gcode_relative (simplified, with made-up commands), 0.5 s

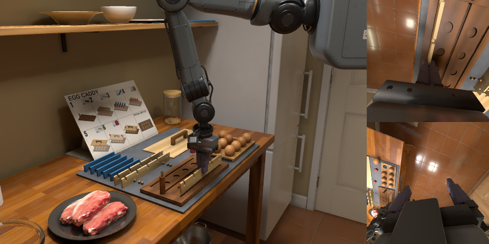R 390 -29 443, 0 0 -100, 0 -100 0, 94. L 6 487 66, -1 0 -100, 49 87 -1, 5. Base. Camera -1011 487 559, 95 6 -30, 6 -100 -1

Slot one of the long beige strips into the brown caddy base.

T2 G91 G1 X-0.2 Y0.8 Z-11.0 A0.1 B-0.5 C0.0 S0.0
